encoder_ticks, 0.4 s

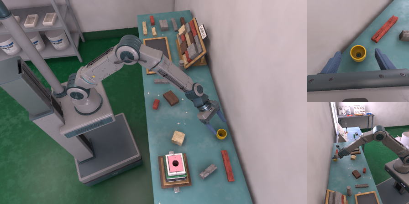R joints 23 45 -12 87 106 -19 102, 632 -450 84, 33 -69 -64, -90 -43 0, 78. Torso joints 438. Base. Camera 192 -749 1019, 18 51 -84, 92 -39 -4
2305,2562,1909,3042,3252,1831,3213,78,438,0,0,2048

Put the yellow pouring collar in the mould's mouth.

2302,2629,1881,3001,3219,1860,3268,78,438,0,0,2048
